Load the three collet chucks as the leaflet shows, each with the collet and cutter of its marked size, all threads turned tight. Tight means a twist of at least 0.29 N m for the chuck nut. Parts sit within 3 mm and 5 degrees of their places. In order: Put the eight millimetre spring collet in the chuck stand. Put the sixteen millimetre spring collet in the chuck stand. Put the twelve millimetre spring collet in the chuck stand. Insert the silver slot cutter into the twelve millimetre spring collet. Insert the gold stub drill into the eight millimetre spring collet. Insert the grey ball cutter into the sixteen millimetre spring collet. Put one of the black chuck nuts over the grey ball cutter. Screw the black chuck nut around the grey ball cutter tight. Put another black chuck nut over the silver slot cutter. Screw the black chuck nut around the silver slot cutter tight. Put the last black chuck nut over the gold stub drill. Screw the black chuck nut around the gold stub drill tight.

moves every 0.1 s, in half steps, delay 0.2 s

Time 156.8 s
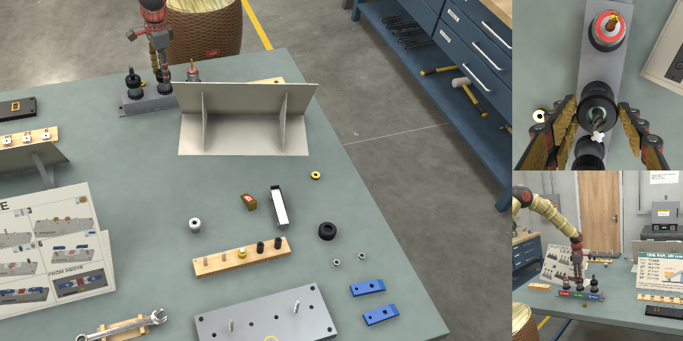C550 R431757573500600501547500412049e442621653

hold
hold
hold
R502496504498546500500
R502496504498594500500
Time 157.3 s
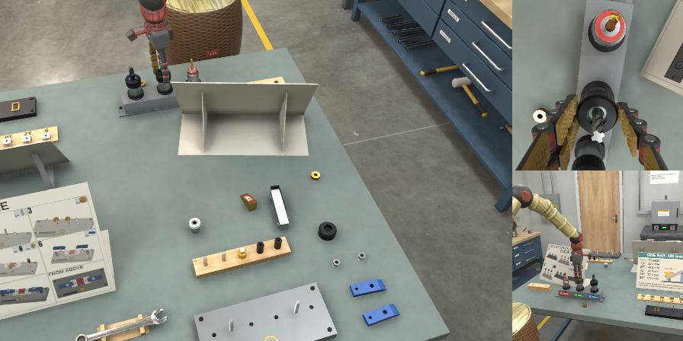C550 R431757573500600500547500412048e442621653

R502496504500620500500
R502496504500622498500
R502496504498622498500
R502496504498624500500
R502496504498624500500
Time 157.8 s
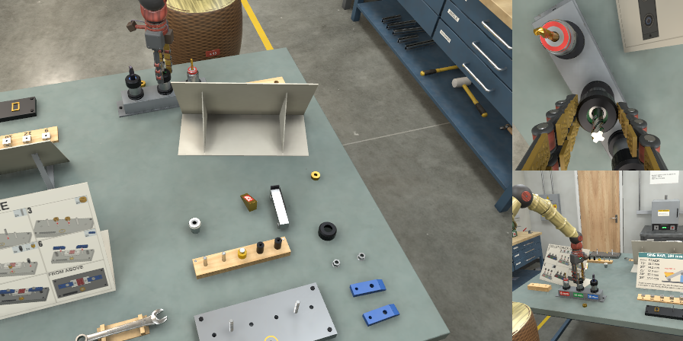C550 R431757573500600500477500403048e442621653

R502496504498622500500
R502496502498622500500
R502496502498622500500
R502496502498624500500
R502496502498624500500
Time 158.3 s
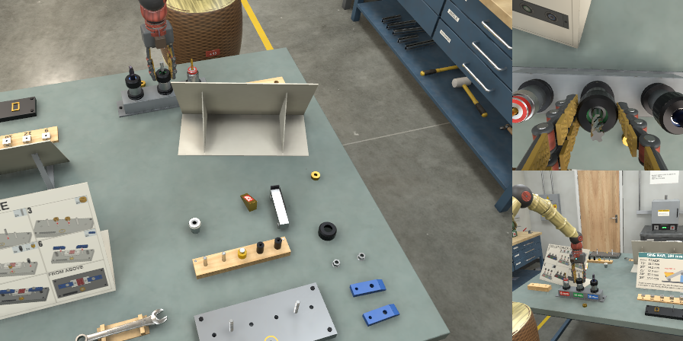C550 R431757573500600501404500473048e442621653

R502496502498622500500
R502496502498620500500
R502496502498620500500
R502496502498622500500
R502496502498622500500
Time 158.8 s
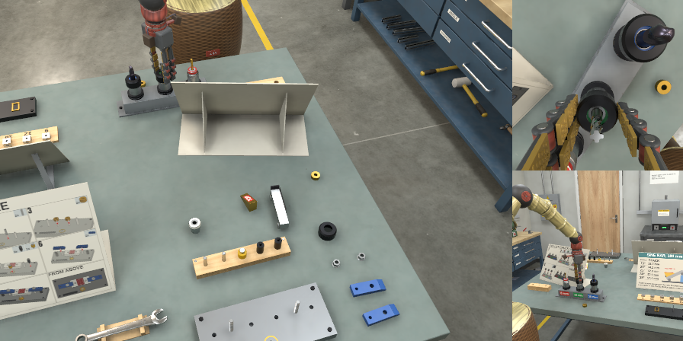C550 R431757573500600500430500571048e442621653

R502496502498622500500
R500496502498622500500
R500496502498622500500
R500496502498620500500
R500496502498620500500
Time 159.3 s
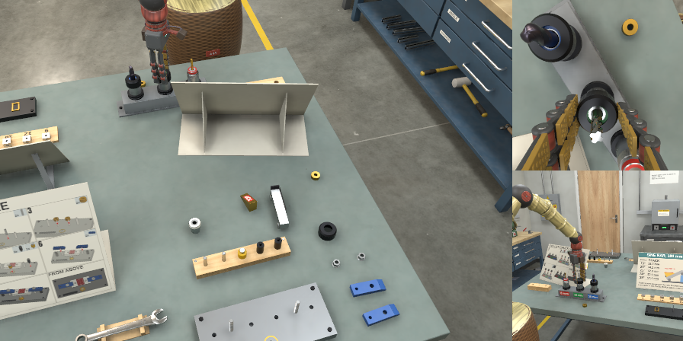C550 R432757573500600501528499596048e442621653

R500496502498622500500
R500496502498614500510
R500496502498574500509
R500496502498530500500
hold
